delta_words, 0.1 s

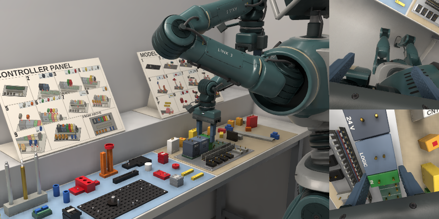R 167 556 1531, -1 100 0, -71 0 70, 55. L 243 220 1141, 0 100 0, 53 0 85, 110. Base. Camera 1416, 0 28 96, 100 0 0

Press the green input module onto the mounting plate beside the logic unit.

R right 1 up 2 tipaway 0 open 11 L right 0
